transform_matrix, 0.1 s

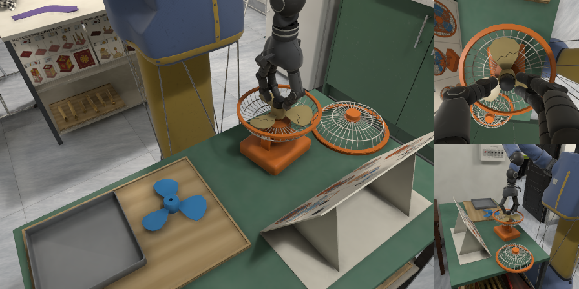R 574 16 205, 1 1 -100, -100 -8 -1, 35, tips 0 -30 177, 15 28 178, -15 28 178. Camera 1140 -468 755, -64 32 -70, 50 87 -5
matrix: 0.076 -0.997 0.008 0.574 -0.997 -0.076 0.006 0.016 -0.006 -0.008 -1.000 0.205; gripper: 0.035; thumb: 0.000 -0.030 0.177; index: 0.015 0.028 0.178; middle: -0.015 0.028 0.178

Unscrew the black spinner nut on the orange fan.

matrix: -0.336 -0.942 0.000 0.574 -0.942 0.336 0.005 0.015 -0.005 0.001 -1.000 0.205; index: 0.015 0.027 0.178; middle: -0.015 0.027 0.178
